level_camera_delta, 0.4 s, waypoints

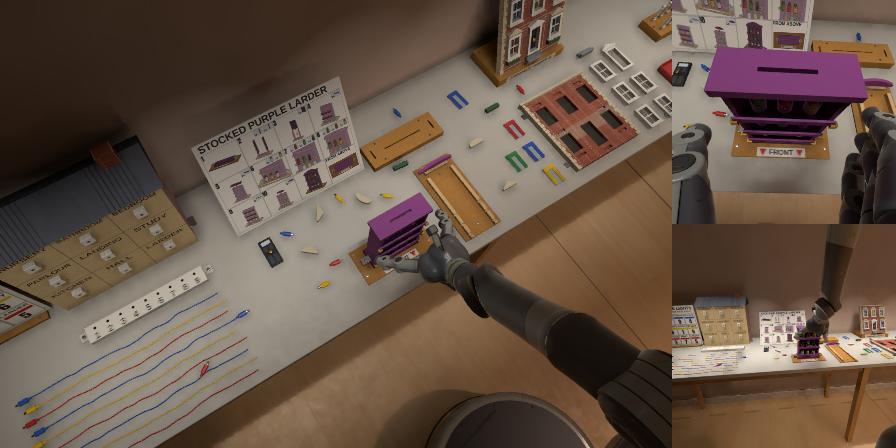R 190 1113 415, -35 71 61, 86 -1 51, 152, tips 0 -93 176, 30 91 178, 0 91 178, -30 89 181. Base. Camera 1300, 0 92 39, 100 0 0

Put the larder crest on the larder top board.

R509501497499497494481t500514500i500485501m500485500r500490497 B500500500
